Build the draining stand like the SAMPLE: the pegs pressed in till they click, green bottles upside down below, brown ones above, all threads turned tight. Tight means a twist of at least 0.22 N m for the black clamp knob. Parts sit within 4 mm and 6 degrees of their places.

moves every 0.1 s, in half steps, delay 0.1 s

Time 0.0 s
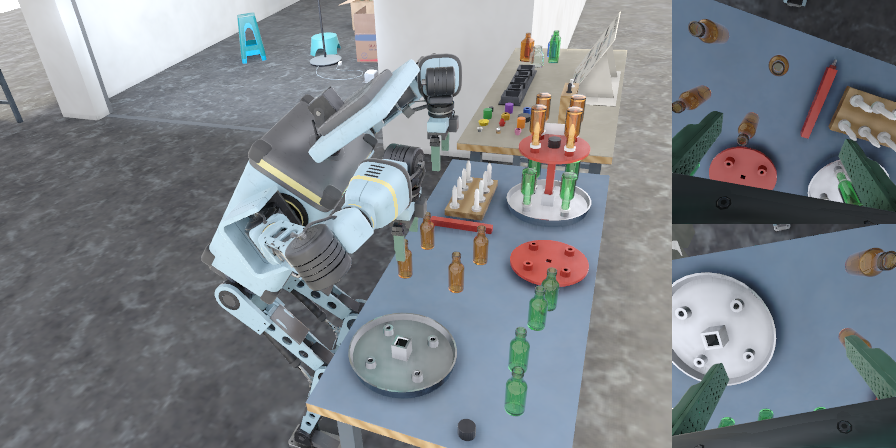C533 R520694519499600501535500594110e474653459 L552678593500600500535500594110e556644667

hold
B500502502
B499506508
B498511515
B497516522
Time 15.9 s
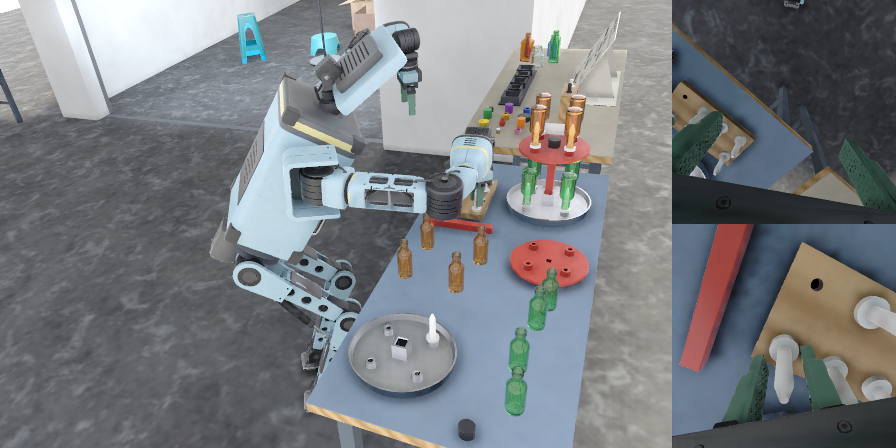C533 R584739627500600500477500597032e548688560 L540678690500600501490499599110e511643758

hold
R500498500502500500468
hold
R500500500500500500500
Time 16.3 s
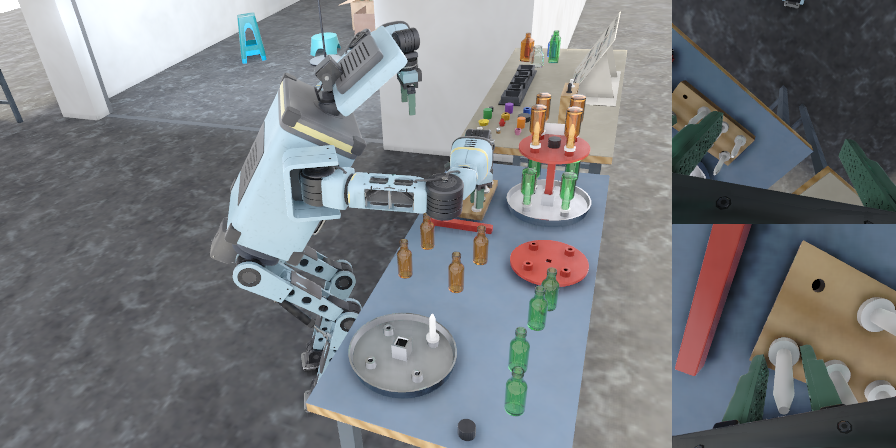C533 R584740627500600500477500597032e548687559 L540678690500600500490500599110e511644758

hold
hold
hold
hold
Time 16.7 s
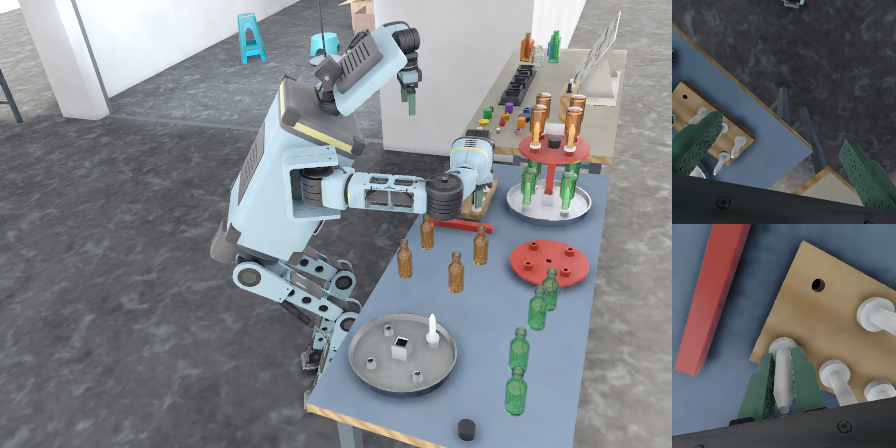C533 R584740627500600500477500597013e548687559 L540678690500600501490499599110e511644758

hold
R500494500
R500466500
R500442500
R500454500
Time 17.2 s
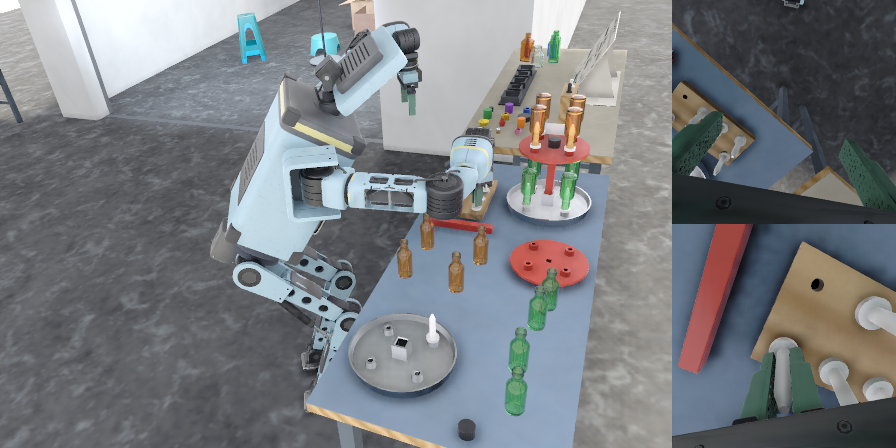C533 R584737627500600500477500597012e548686559 L540678690500600501490499599110e511644758

hold
R500500500
hold
R498496500
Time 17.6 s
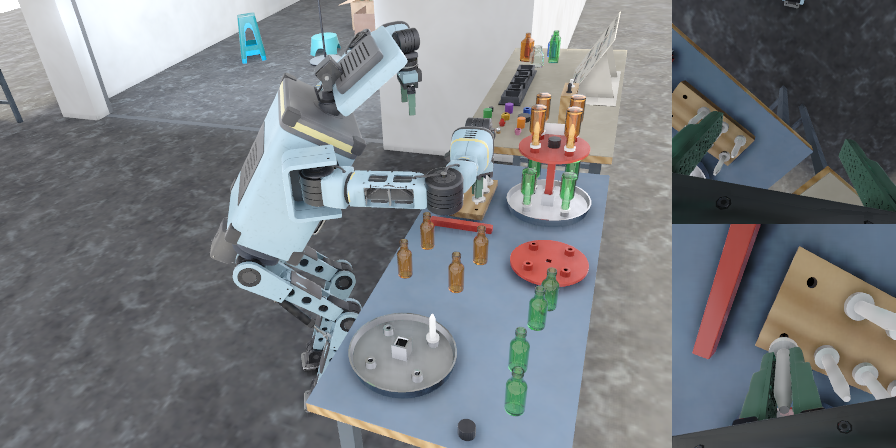C533 R584731627500600500477500597012e548683560 L540678690500600501490499599110e511644758

R492474490500504500500
R485450476500508500500
R469450449500512500500
R454466427500516500500e468482422
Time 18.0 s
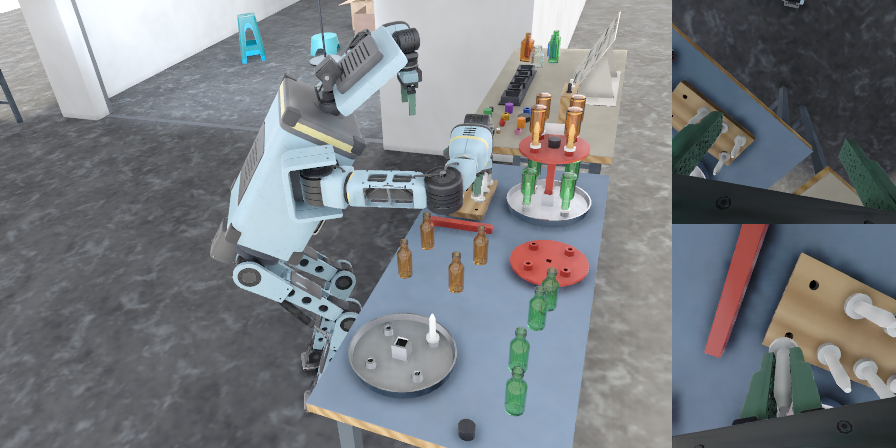C533 R583725625500600500480500598012e548681557 L540678690500600500490500599110e511644758

R447484413500518500500
R442494410500516502500
R442500410500514502500
R442500408500514502500
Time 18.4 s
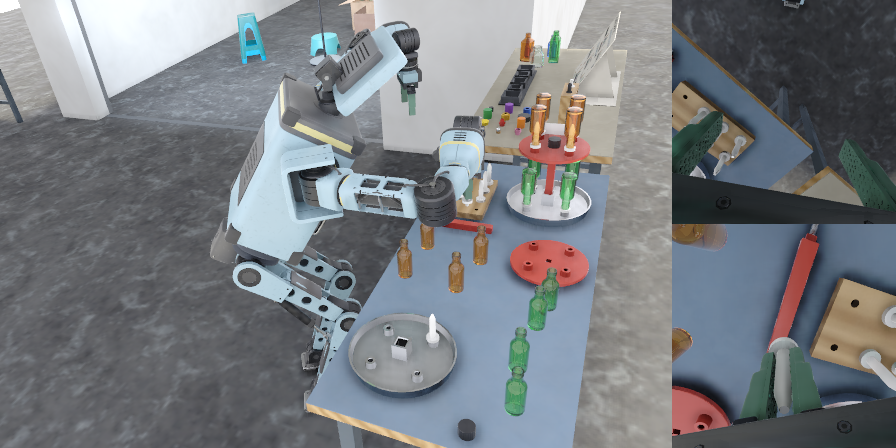C533 R572721607501600500492500600012e539679539 L540678690500600500490500599110e511644758

R442500408500516502500
R442500408500516502500
R442502410500514500500
R442502410500514500500e406498432
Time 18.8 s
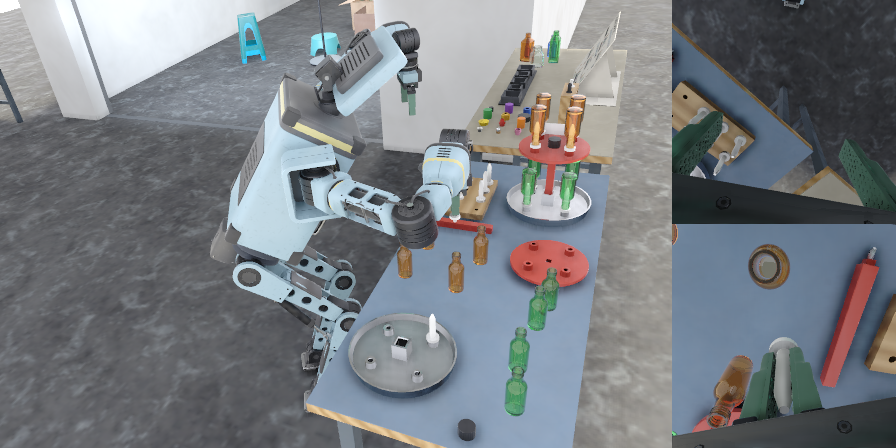C533 R557720585500600500505500600012e518681516 L540678690500600500490500599110e511644758

R442500408500514502500e396494436
R444500408500516502500
R444500410500516500500
R442500410500514500500
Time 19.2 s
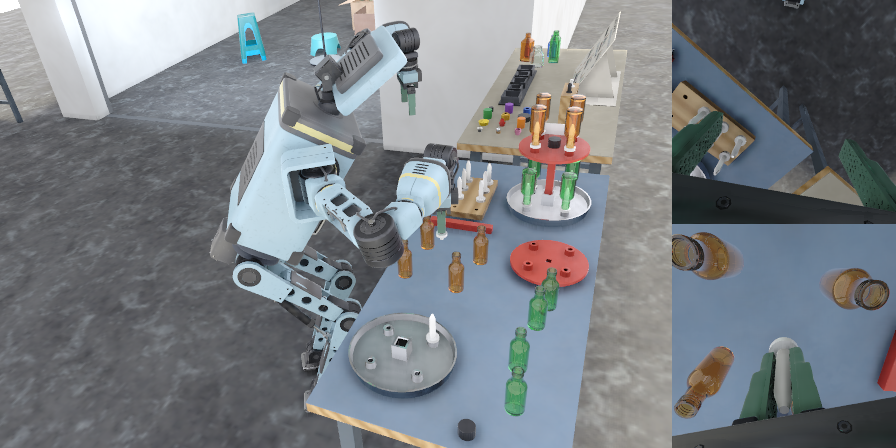C533 R546721567500600500515499599012e501680506 L540678690500600500490500599110e511643758

R442500410500514502500
R444500410498514501500
R444500410498514501500
R443500412500514500500e386510501
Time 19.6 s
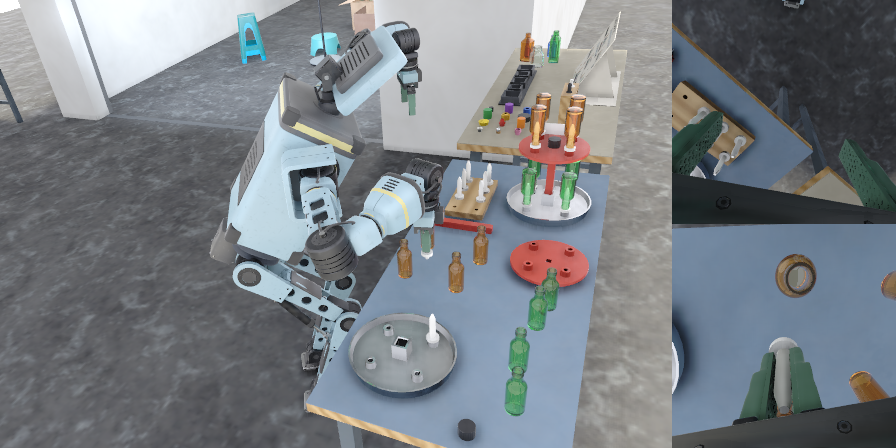C533 R533720547500600500526500597012e474681500 L540678690500600500490500599110e511644758

R444500410500516500500
R444500410500516500500
R444500410500514502500e404488522
R444502410500514502500e413482526
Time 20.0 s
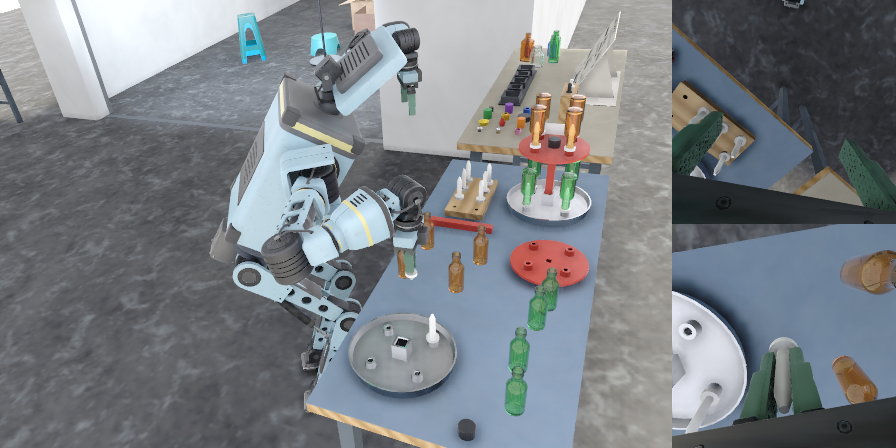C533 R521720527500600501537499593012e450682502 L540678690500600500490500599110e511643758

R447504415498514500500e425494527
R450508420498514500500
R458516434500514500500
R469520449500512500500
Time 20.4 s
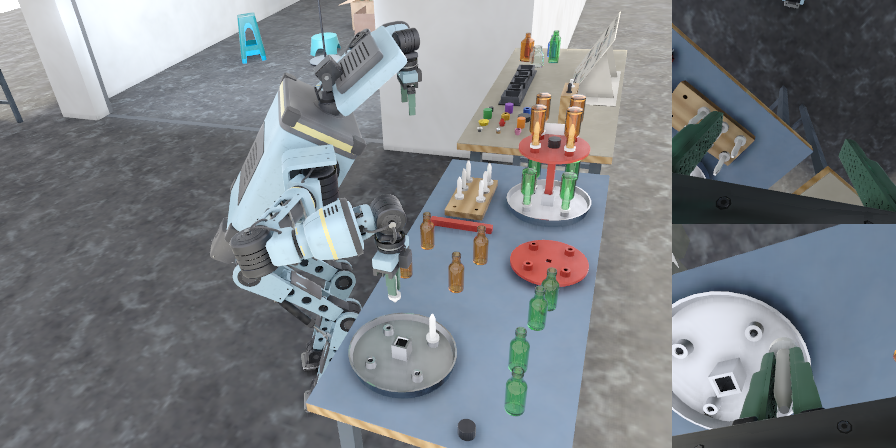C533 R509721508500600500546500589012e433680508 L540678690500600500490500599110e511644758

R482512471
hold
hold
hold
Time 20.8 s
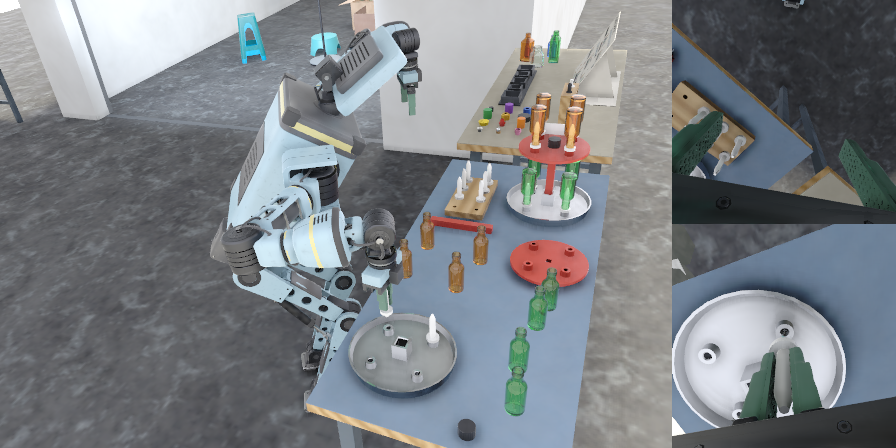C533 R504724501500600500551499586012e428680510 L540678690500600500490500599110e511644758

hold
R501524502
R501546502e498508501
R500546500e498510501
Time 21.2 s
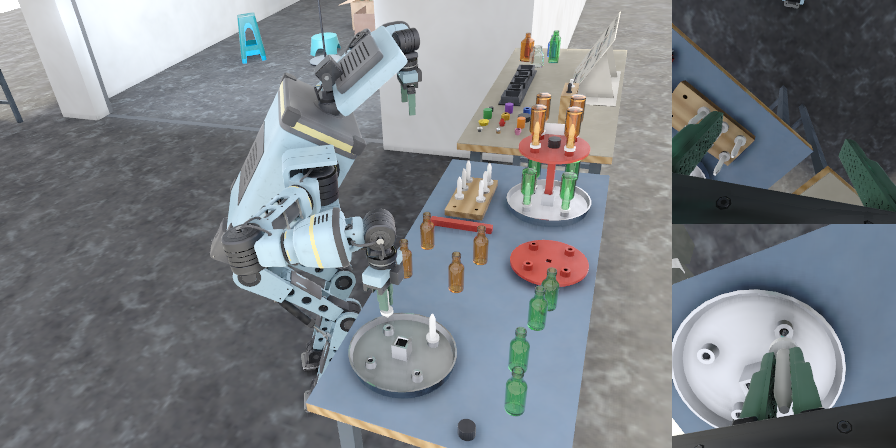C533 R504726502500600500551500586012e428680510 L540678690500600501490499599110e511644758

R500534500e502506500
R500530500e500506500
R500532500e500506500
R502536500e500504500
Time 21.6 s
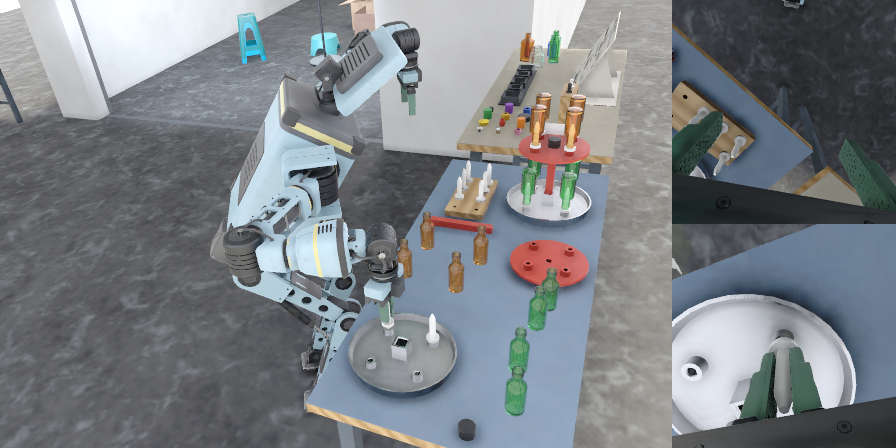C533 R504735501500600500551500586012e428682510 L540678690500600501490499600110e511643758

R502542500e504504499
R502540500e504504499
R500534500
hold
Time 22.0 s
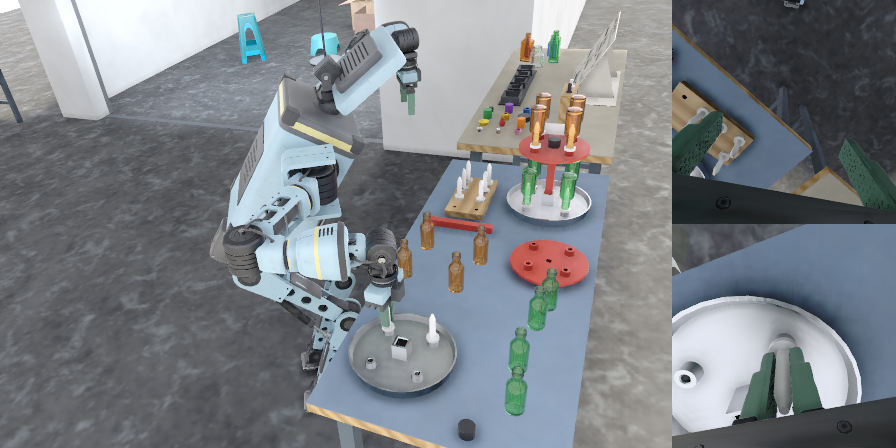C533 R504737502501600499551500586012e428682510 L540678691500600500490500599110e511644758

hold
R500518500
R500504500501500502520
R500502500
hold
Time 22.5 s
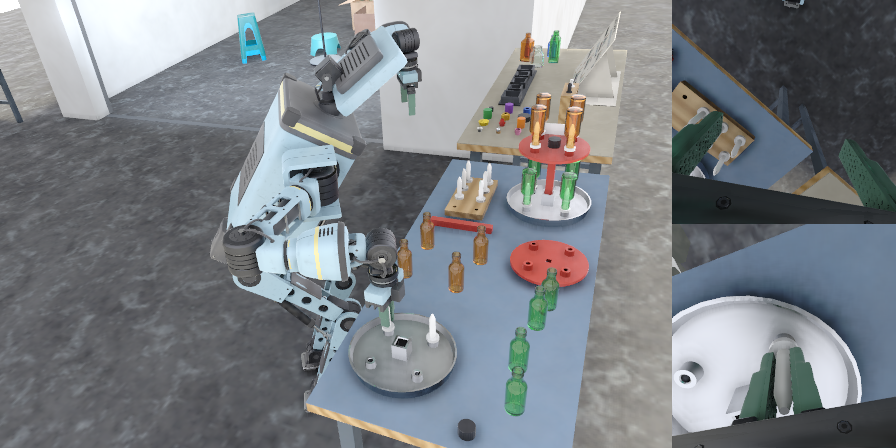C533 R504738502500600500551500586019e428682510 L540678690500600501490500599110e511644758

R500498502
R500492502
R500466500e498504500
R500436500
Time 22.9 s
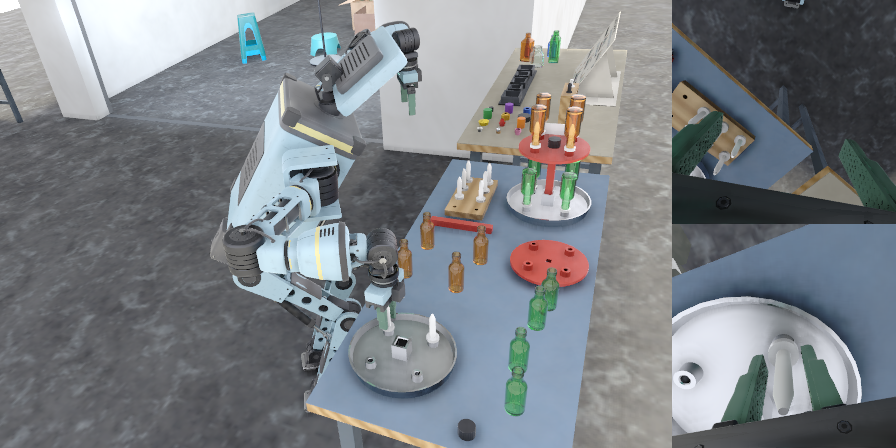C533 R504737502500600500551500586032e428681510 L540678690500600501490499599110e511644758

R503414505
R508404516500496500500e514460495
R526420544500488500500e527440492
R545448571500484500500e543456484
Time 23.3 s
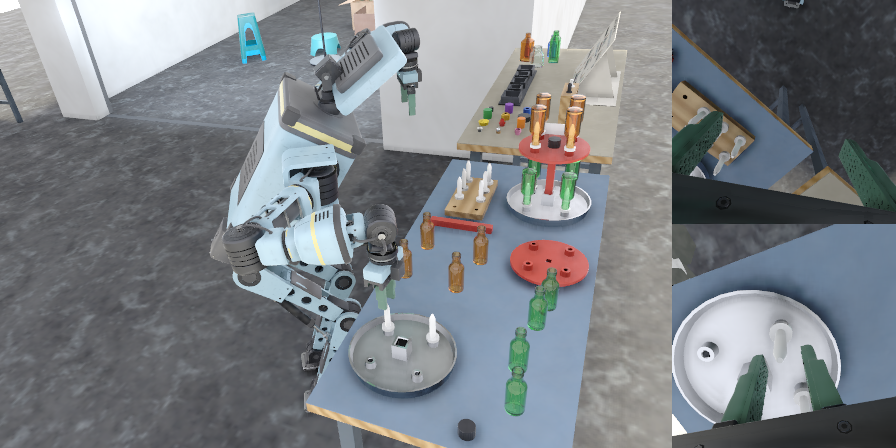C533 R505720503500600500550500587032e430678510 L540678690500600501490499599110e511643758

R555476588500484500500e560484475
R558492592502484500500e575502471
R558502592502484500500e587508472
R558504592500484500500e597512474
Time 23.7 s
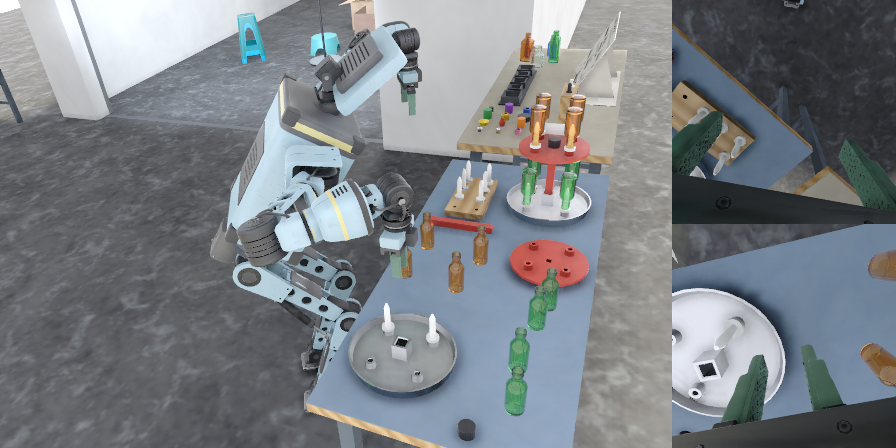C533 R518713523500600500538500593032e448673503 L540678690500600501490499599110e511644758

R557502594500486500500e610516480
R559502595500486500500e621526484
R558504592502486499500
R559504595502484499500
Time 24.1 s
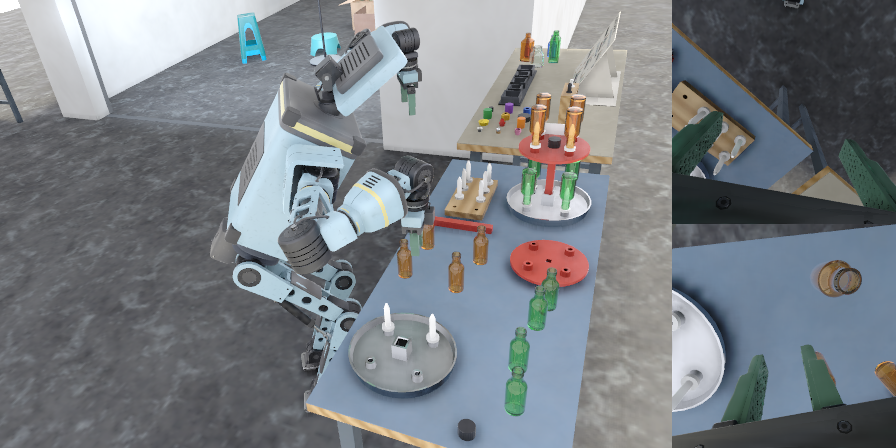C533 R529713541500600499528501596032e467676500 L540678690500600501490499599110e511643758

R557502594500484500500
R557502594500486500500
R559504595500486500500e627524545
R559504595500486500500e618516556
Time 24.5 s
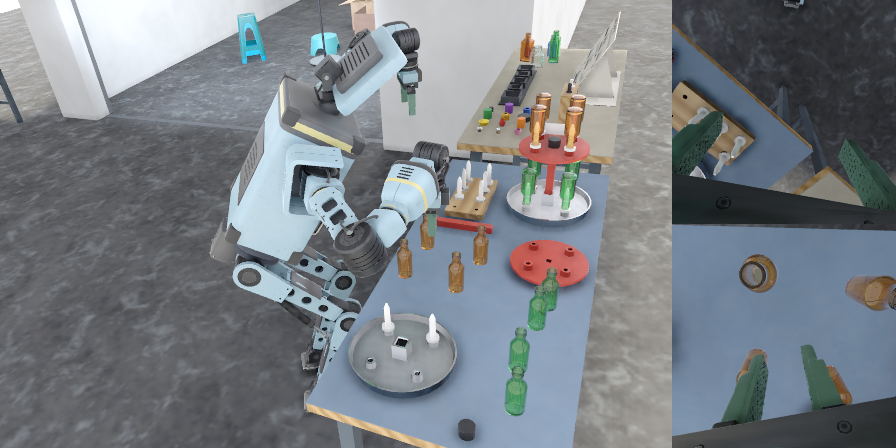C533 R542714562500600500517500598032e497684505 L540678690500600501490499599110e511643758

R559502595500484498500e605498561
R557502594500484498500e592482564
R557502594500486500500e584474568
R557502594500486500500e575466572
